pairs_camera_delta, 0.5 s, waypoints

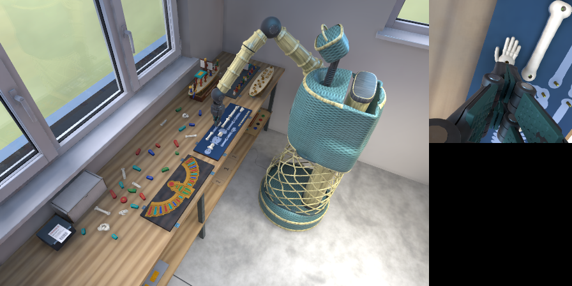R 19 -141 1905, -2 68 73, 91 32 -27, 0. Base. Camera 1348, 1 -68 -73

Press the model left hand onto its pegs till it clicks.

position x=+0 y=+21 z=+23 grip=+1 | base forward=+0 left=+0 turn_left=+0.0
